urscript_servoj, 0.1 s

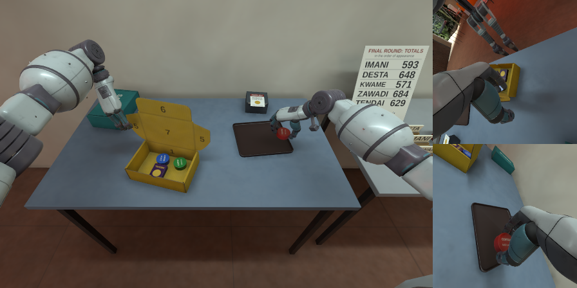R joints 44 52 -34 84 70 -55 -37, 740 -426 106, 12 -13 -98, 71 70 -1, 50, tips 21 22 153, 30 93 155, 6 92 154. L joints 83 21 -60 37 83 -105 -152, 848 250 196, 28 -13 -95, 92 32 23, 64, tips 21 -16 153, 30 -101 155, 6 -100 155. Torso joints 550. Base. Head -10 47. Camera 131 -14 750, 67 -12 -73, -17 -98 0
servoj([0.7620, 0.9128, -0.5957, 1.4696, 1.2295, -0.9582, -0.6396]) # right
rq_move(147) # right
set_thumb([0.021, 0.022, 0.153]) # right
set_index([0.030, 0.093, 0.155]) # right
set_middle([0.006, 0.092, 0.154]) # right
servoj([1.4465, 0.3695, -1.0518, 0.6537, 1.4548, -1.8307, -2.6505]) # left
rq_move(118) # left
set_thumb([0.021, -0.016, 0.153]) # left
set_index([0.030, -0.101, 0.155]) # left
set_middle([0.006, -0.100, 0.155]) # left
set_torso([0.550])
set_base([0.000, 0.000, 0.0000])
set_head([-0.1753, 0.8208])

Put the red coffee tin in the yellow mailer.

servoj([0.7548, 0.9305, -0.5968, 1.5823, 1.1823, -0.9907, -0.5254]) # right
rq_move(179) # right
set_thumb([0.023, 0.033, 0.151]) # right
set_index([0.029, 0.084, 0.154]) # right
set_middle([0.006, 0.088, 0.153]) # right
rq_move(117) # left
set_base([0.000, 0.000, 0.0003])
